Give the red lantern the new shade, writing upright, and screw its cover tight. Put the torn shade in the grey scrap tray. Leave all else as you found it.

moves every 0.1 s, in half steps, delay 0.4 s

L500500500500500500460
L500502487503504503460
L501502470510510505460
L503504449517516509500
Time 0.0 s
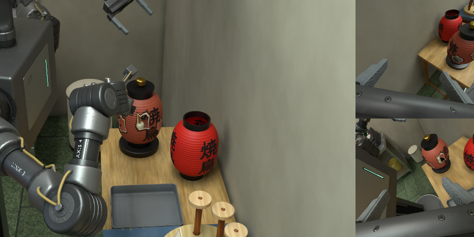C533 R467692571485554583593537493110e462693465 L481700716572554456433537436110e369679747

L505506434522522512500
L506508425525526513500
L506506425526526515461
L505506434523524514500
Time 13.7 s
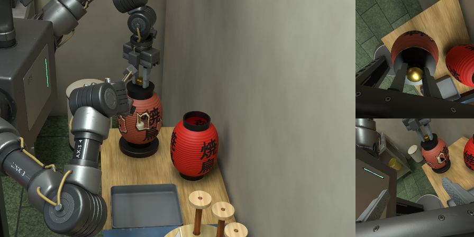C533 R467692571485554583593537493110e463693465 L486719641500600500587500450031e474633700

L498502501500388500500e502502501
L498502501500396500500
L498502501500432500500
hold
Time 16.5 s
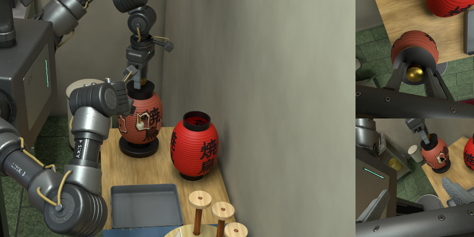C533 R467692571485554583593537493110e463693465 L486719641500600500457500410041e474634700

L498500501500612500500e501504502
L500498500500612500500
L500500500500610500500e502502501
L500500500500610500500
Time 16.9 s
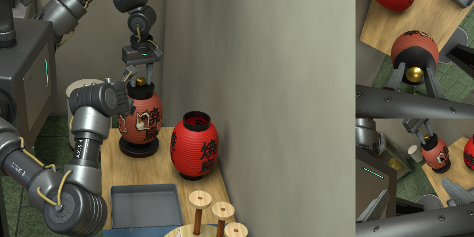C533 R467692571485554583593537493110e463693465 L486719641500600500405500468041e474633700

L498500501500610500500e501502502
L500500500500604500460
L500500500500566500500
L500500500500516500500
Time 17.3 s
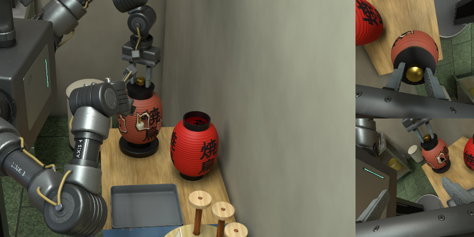C533 R467692571485554583593537493110e463693465 L486719641500600500411500546041e474633700

L500500500500456500500e502504501
L498502501500414500500
L500502500500394500500e502502501
L500502500500390500500
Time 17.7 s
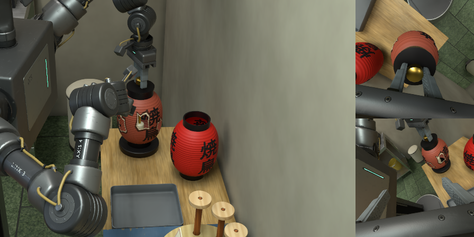C533 R467692571485554583593537493110e463693465 L486719641500600500450500587031e474633700

L498502501500388500500e502502501
L498502501500390500500
L498502501500390500500e501502502
L498502501500388500500
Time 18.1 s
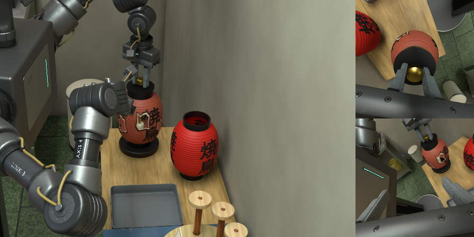C533 R467692571485554583593537493110e463693465 L486719641500600500411500545031e474634700

L498502501500390500500e501502502
L498502501500390500500
L498502501500390500500e502504501
L498502501500390500500
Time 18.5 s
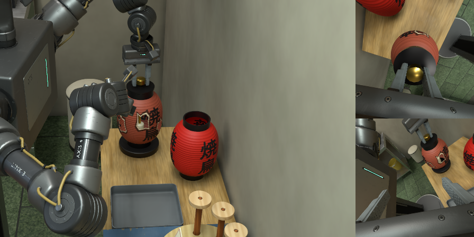C533 R467692571485554583593537493110e463693465 L486719641500600500410500457031e474633700

L498502501500392500500
L498502501500390500500e502502501
L498502501500390500500
L498502501500388500500e502504501
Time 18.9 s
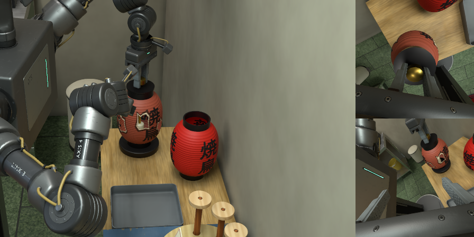C533 R467692571485554583593537493110e463693465 L486719641500600500467500406031e474633700

L498502501500390500500
L498502501500390500500e500502500
L498502501500390500500
L498502501500390500500e502502501
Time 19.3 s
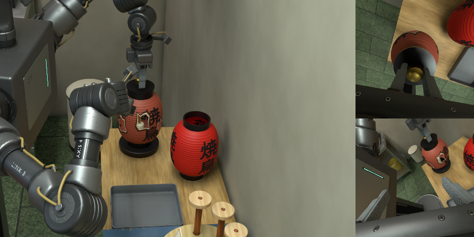C533 R467692571485554583593537493110e463693465 L486719641500600500535500406031e474633700

L498502501500392500500
L498502501500390500500e502502501
L498502501500390500500
L498502501500390500500e500502500
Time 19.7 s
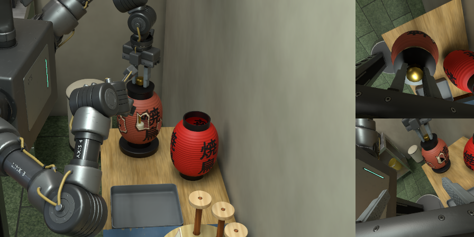C533 R467692571485554583593537493110e463693465 L486719641500600500595500469031e474633700

L500502500500390500500
L500502500500396500500e502504501
L498502501500434500500
hold
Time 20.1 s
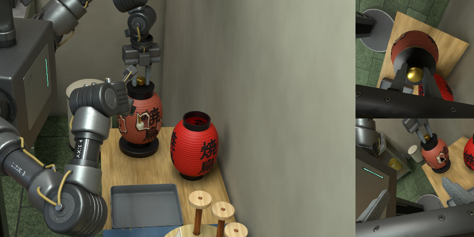C533 R467692571485554583593537493110e462693465 L486719641500600500593500537031e474633700

L498502501500496500500
hold
hold
L500500500500500500510
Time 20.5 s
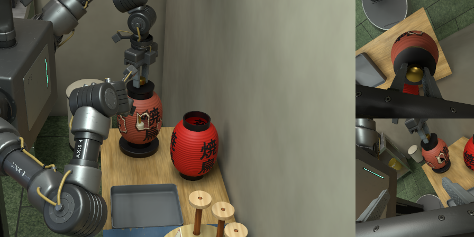C533 R467692571485554583593537493110e463693465 L486719641500600500557500582031e474633700

L500500500500504500500
L500498500500542500500
L500498500500584500500e500500500
L498500501500608500500
L498500501500610500500e502502501
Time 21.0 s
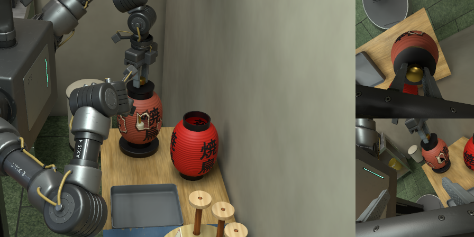C533 R467692571485554583593537493110e463693465 L486719641500600500556500583031e474633700

L500500500500610500500
L500500500500612500500e502502499
L500500500499612498500
L500500500499610498500e500502500
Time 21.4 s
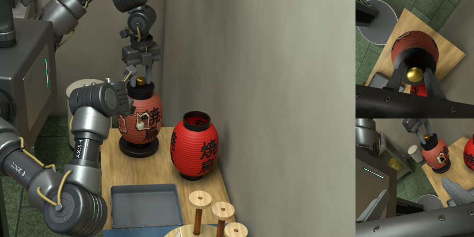C533 R467692571485554583593537493110e463693465 L486719641500600500596500529041e474633700

L500500500500610500500
L500500500502612499500e502502499
L500500500500612500500
L500500500500610500500e500502500
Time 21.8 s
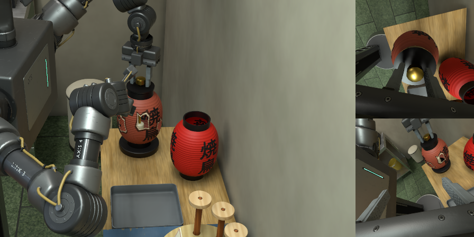C533 R467692571485554583593537493110e462693465 L486719641500600500587500451041e474633700

L500498500500612500500
L500500500500612500500e502500499
L500500500500610500500
L500500500500610500500e502502501
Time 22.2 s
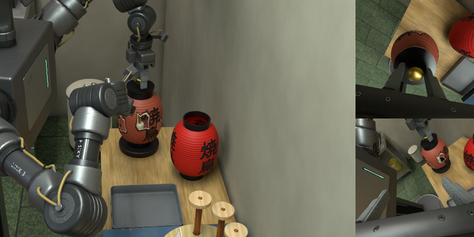C533 R467692571485554583593537493110e463693465 L486719641500600500535500406041e474633700

L500500500499610498500
L498500501500612500500e501502502
L498500501500612500500
L500500500500610500500e501502502
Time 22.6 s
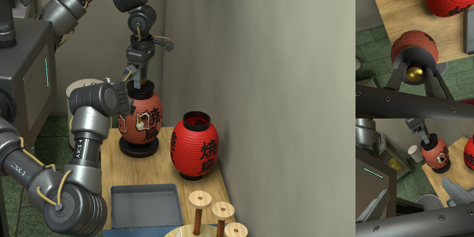C533 R467692571485554583593537493110e463693465 L487719641500600500457500410041e474633700

L500500500500612500500
L500500500500612500500e502502501
L500498500500612500500
L500500500500612500500e501502502
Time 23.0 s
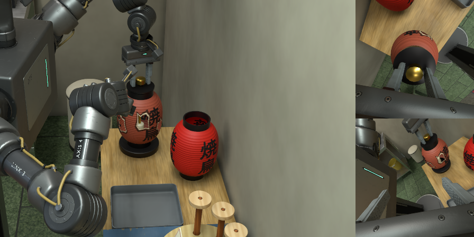C533 R467692571485554583593537493110e463693465 L486719641500600500403500477041e474633700

L500500500500610500500
L500500500500604500460e502504501
L500498500500564500500
L500500500500516500500
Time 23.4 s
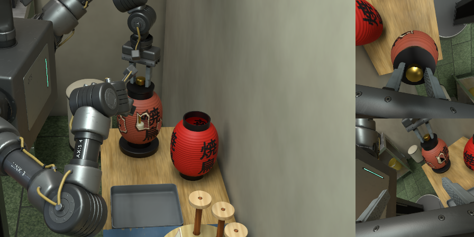C533 R467692571485554583593537493110e462693465 L486719641500600500411500546041e474633700

L500502500500456500500
L500502500500414500500e500502500
L500504500500394500500
L500504500500388500500e502502499
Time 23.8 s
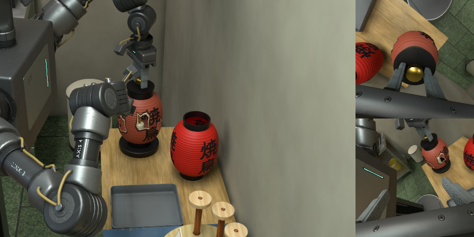C533 R467692571485554583593537493110e463693465 L486719641500600500450500587031e474633700

L500504500500388500500
L498504501500388500500e502502501
L498504501500388500500
L498504501500388500500e502504501
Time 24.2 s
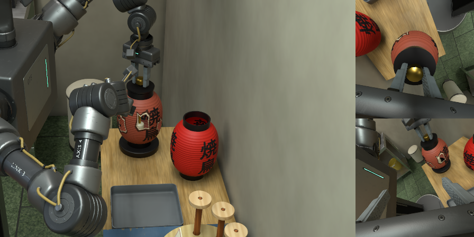C533 R467692571485554583593537493110e463693465 L486719641500600500411500545031e474633700

L498504501500390500500
L498504501500388500500e502504501
L498504501500388500500
L498502501500388500500e502502501
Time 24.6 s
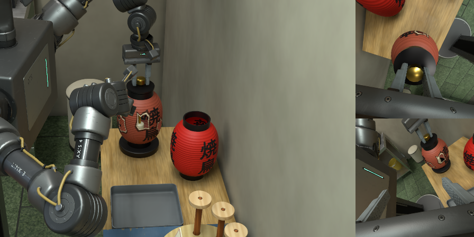C533 R467692571485554583593537493110e463693465 L487718641500600500405500467031e474633700

L498502501500388500500
L498502501500388500500e502504501
L498502501500390500500
L498502501500390500500
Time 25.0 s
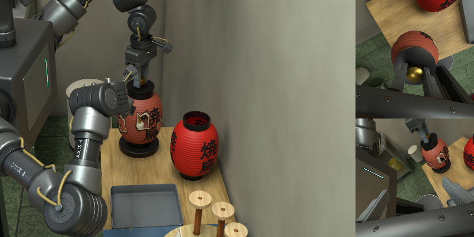C533 R467692571485554583593537493110e463693465 L487718641500600500457500410031e474633700

L498502501500388500500e502502501
L498502501500388500500
L498502501500388500500
L498502501500388500500e501502502
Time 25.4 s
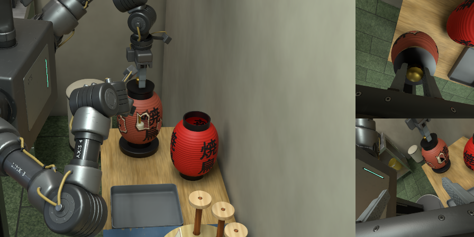C533 R467692571485554583593537493110e463693465 L487718641500600500543500410031e474633700

L498502501500388500500
L498502501500388500500e502504501
L500502500500390500500
L500502500500390500500e502502501
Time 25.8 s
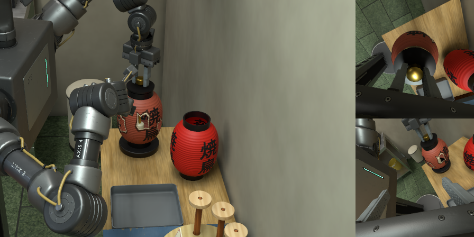C533 R467692571485554583593537493110e463693465 L486718641500600500595500468031e474633700

L500502500500388500500
L500502500500394500500e501502502
L500502500500432500500
hold
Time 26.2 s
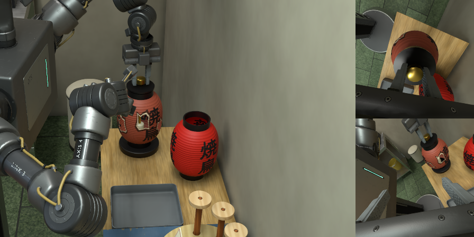C533 R467692571485554583593537493110e463693465 L486718641500600500593500536031e474633700

hold
hold
L500502500500498500510
L500500500500504500500
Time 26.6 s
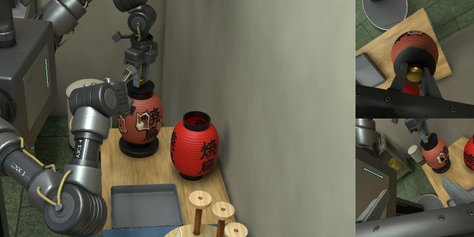C533 R467692571485554583593537493110e463693465 L486718641500600500556500583031e474633700

L500500500500542500500
L500498500500584500500e501502502
L498500501499604498500
L498500501499608498500e501502502
L500500500500610500500
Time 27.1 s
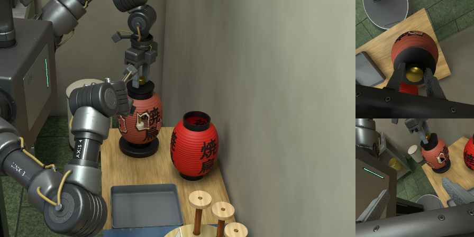C533 R467692571485554583593537493110e463693465 L486718641500600500556500583041e474633700

L500500500500610500500e502500499
L500500500500608500500
L500500500502610499500e502502499
L500500500502612499500
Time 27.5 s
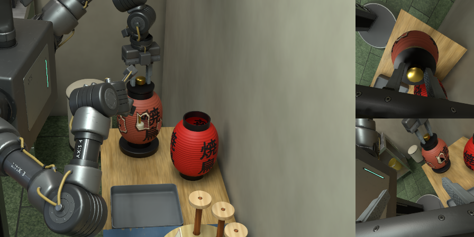C533 R467692571485554583593537493110e463693465 L486718641500600500596500529041e474633700

L500500500500612500500e500502500
L500498500500610500500
L500500500500608500500e502502501
L500500500500610500500
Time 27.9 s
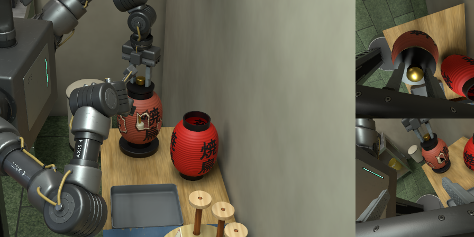C533 R467692571485554583593537493110e463693465 L486718641500600500583500444041e474633700

L500500500500610500500e501502502
L500500500500610500500
L498500501500612500500e501502502
L500498500500610500500
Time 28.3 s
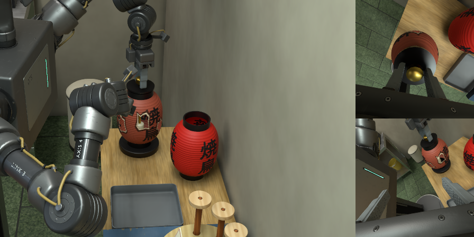C533 R467692571485554583593537493110e463693465 L486718641500600500528500404041e474633700

L500500500500608500500e502502501
L500500500500608500500
L500500500500610500500e501502502
L500500500500610500500
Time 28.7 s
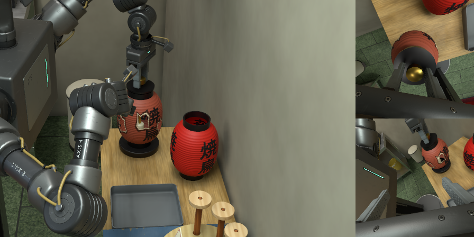C533 R467692571485554583593537493110e463693465 L486718641500600500442500419041e474633700

L500500500500612500500e501502502
L500500500500610500500
L498500501500608500500e501502502
L500500500500610500500
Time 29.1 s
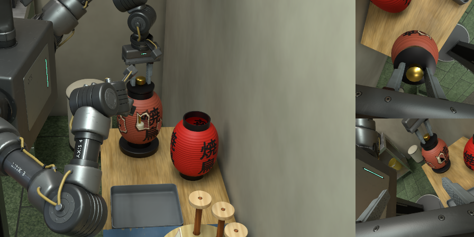C533 R467692571485554583593537493110e463693465 L486718641500600500404500474041e474633700

L500500500500602500460e502502501
L500500500500562500500
L500500500500514500500
L500500500500456500500
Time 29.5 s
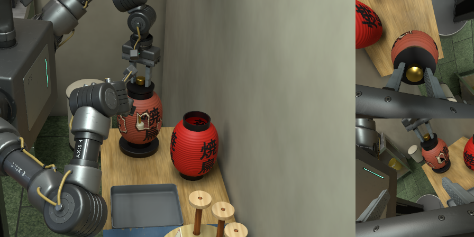C533 R467692571485554583593537493110e463693465 L486718641500600500414500551041e474633700

L500502500500410500500e500502500
L500502500500388500500
L500502500500382500500e502504501
L498502501500382500500
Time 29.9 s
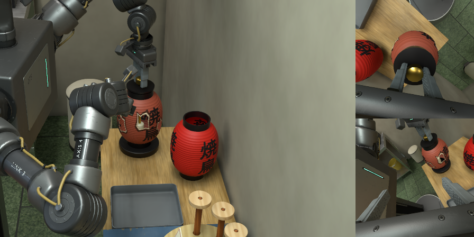C533 R467692571485554583593537493110e462693465 L486718641500600500446500584031e474633700

L498502501500384500500e502502501
L498502501500384500500
L498502501500384500500e502504501
L498502501500384500500
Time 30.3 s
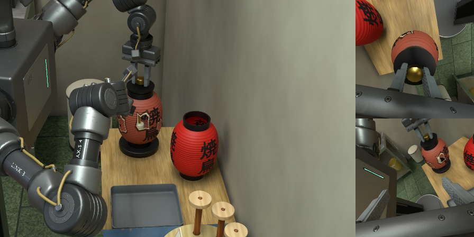C533 R467692571485554583593537493110e463693465 L486718641500600500401500516031e474633700

L498502501500384500500
L498502501500384500500e502502501
L498502501500384500500
L498502501500384500500e503504503
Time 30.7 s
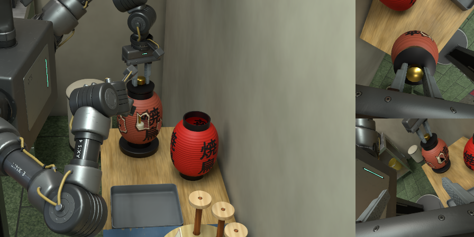C533 R467692571485554583593537493110e463693465 L487718641500600500416500446031e474633700

L498502501500384500500
L498502501499384498500e501502502
L498502501499384498500
L498502501500384500500e501502502
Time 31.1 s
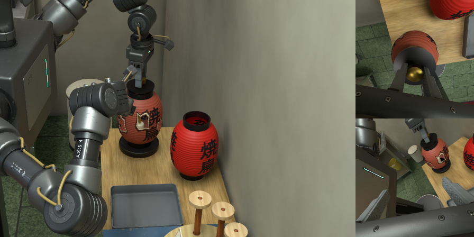C533 R467692571485554583593537493110e463693465 L487718641500600500483500401031e474633700

L498502501498384501500
L498500501498384501500e501502502
L498498501500384500500
L498496501500384500500e501502502
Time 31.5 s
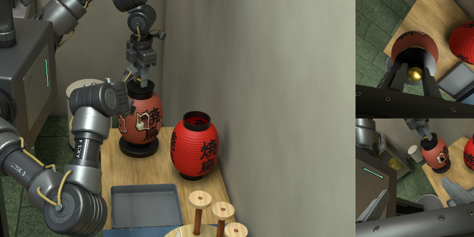C533 R467692571485554583593537493110e463693465 L487718641500600500562500422031e474633700

L500496500500382500500
L500494500500384500500
L498496499500394500500e498498501
L498498501500432500500
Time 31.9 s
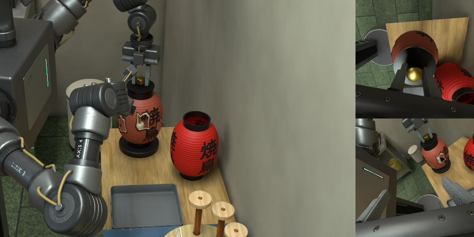C533 R467692571485554583593537493110e462693465 L486718641500600500600500493031e474632700

L500498500500472500500
hold
hold
L500500500
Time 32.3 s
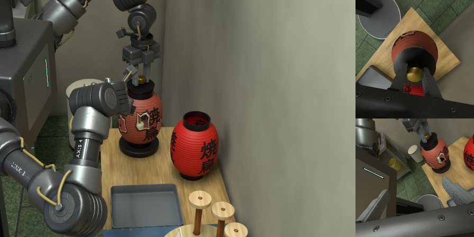C533 R467692571485554583593537493110e463693465 L486718641500600500568500573031e473632700

R504504513498502499486 L501486502
R509512537493508496500 L499464504
R518520566486514496500 L492452521
R523526589481518493500 L482458551
